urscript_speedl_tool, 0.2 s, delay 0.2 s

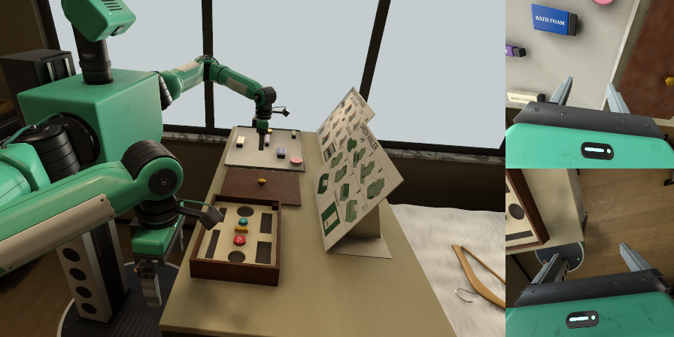R -134 436 387, 0 100 0, -10 0 -100, 110. L 64 559 1203, 0 100 0, -9 0 -100, 63. Base. Camera 1469, 2 49 87, 100 -4 0

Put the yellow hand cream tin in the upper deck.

speedl(in_tool([0.000, 0.000, 0.000, 0.00, 0.00, 0.00]), a=5) # right
rq_move(1) # right
speedl(in_tool([0.013, -0.232, 0.006, 0.00, 0.00, 0.00]), a=5) # left
rq_move(108) # left
set_base([0.000, 0.000, 0.00])
